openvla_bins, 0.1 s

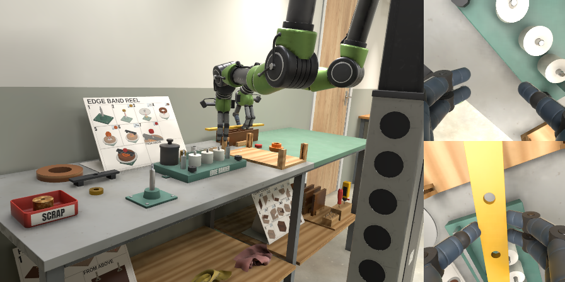R 132 -67 1474, -5 98 19, 58 19 -79, 23, tips 0 -22 145, 12 19 145, -12 19 145. L 36 -22 1267, -5 98 20, -5 -20 98, 53, tips 0 36 145, 12 -35 146, -12 -34 146. Base. Camera 380, 5 -98 -19

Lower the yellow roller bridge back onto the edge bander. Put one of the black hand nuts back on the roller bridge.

116 131 116 129 122 128 17 128 128 128 128 128 128 128 128 128 116 132 115 128 125 127 109 128 128 128 128 128 128 128 128 128 128 128 128
